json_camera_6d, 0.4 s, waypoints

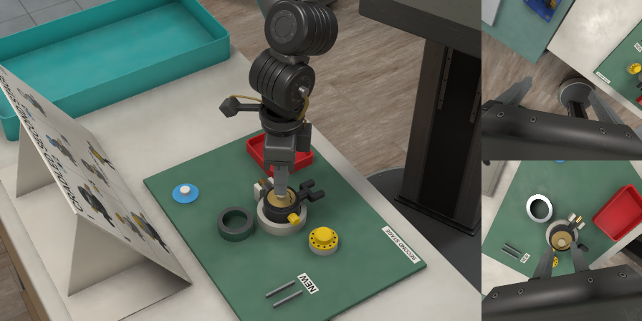R 67 30 1273, 4 71 70, 12 -70 70, 32. L 410 70 1026, 3 71 70, -80 -40 44, 110. Camera 1024, -3 -71 -70
{"right": {"position": [0.067, 0.030, 1.273], "rotation": [-0.992, -0.062, 0.113, 0.123, -0.700, 0.704], "gripper": 0.032}, "left": {"position": [0.410, 0.070, 1.026], "rotation": [-0.594, 0.581, -0.557, -0.804, -0.400, 0.440], "gripper": 0.110}}

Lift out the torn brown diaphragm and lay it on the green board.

{"right": {"position": [0.068, 0.050, 1.294], "rotation": [-0.992, -0.062, 0.113, 0.124, -0.700, 0.704], "gripper": 0.032}, "left": {"position": [0.410, 0.070, 1.026], "rotation": [-0.593, 0.581, -0.558, -0.805, -0.399, 0.439], "gripper": 0.110}}
